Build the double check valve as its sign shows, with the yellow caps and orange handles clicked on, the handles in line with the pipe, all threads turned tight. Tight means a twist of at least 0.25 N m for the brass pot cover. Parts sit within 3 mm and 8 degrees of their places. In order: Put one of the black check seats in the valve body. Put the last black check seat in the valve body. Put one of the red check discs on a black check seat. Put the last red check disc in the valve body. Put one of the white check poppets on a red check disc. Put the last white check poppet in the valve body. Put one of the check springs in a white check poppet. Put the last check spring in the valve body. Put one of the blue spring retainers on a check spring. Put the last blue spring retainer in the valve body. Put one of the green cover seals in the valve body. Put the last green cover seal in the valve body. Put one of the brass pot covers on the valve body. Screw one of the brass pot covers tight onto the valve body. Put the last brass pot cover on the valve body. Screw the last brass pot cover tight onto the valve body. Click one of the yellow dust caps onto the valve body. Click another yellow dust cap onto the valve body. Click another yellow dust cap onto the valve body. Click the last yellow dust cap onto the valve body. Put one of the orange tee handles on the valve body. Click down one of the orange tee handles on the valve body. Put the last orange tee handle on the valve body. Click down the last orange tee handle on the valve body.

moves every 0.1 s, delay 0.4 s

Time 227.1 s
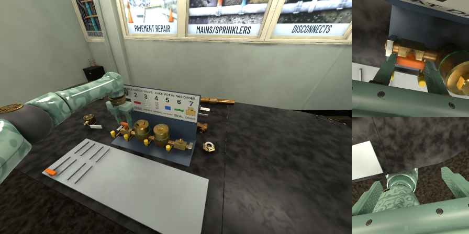C536 R577529272500600501594501466110e627510236 L435604373500600500595500468050e415548303 E506536

L500503499
L500506499
L500507499
L500507499
L500508499e501500501
L499509499
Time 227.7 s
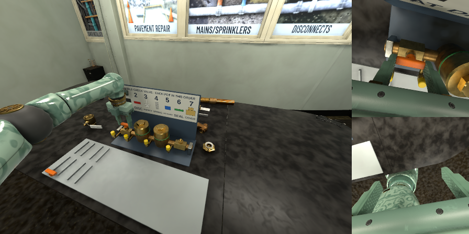C536 R577529272500600501594501466110e627510236 L435605373500600501595500468050e415548303 E506536

hold
hold
hold
L500504499
L500500499
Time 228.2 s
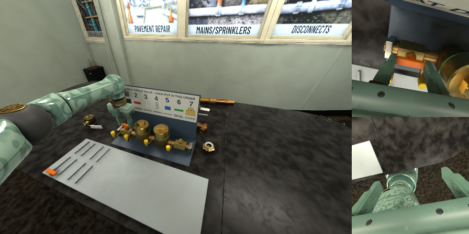C536 R577529272500600501594501466110e627510237 L435606374500600501595501468050e415548304 E506536

L500498499
L499497499
hold
L500498499
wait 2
L500499499500500500510
